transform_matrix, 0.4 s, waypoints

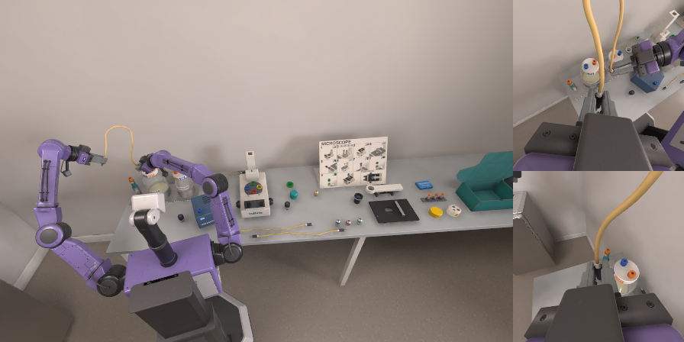R 599 137 343, 49 73 -48, 87 -45 20, 14. L 556 260 465, 45 -49 -74, -78 -62 -6, 14. Base. Camera -512 -270 1185, 72 -15 -68, -25 -97 -6
right matrix: 0.071 0.867 0.492 0.599 0.515 -0.454 0.727 0.137 0.854 0.202 -0.479 0.343; gripper: 0.014
left matrix: 0.430 -0.781 0.452 0.556 -0.608 -0.621 -0.495 0.260 0.667 -0.062 -0.742 0.465; gripper: 0.014
base: 0.000 0.000 0.000

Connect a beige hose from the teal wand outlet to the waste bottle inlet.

right matrix: 0.069 0.867 0.493 0.598 0.514 -0.455 0.728 0.135 0.855 0.203 -0.477 0.344; gripper: 0.000
left matrix: 0.430 -0.782 0.452 0.556 -0.609 -0.621 -0.494 0.257 0.666 -0.063 -0.743 0.466; gripper: 0.000
base: 0.000 0.000 0.065
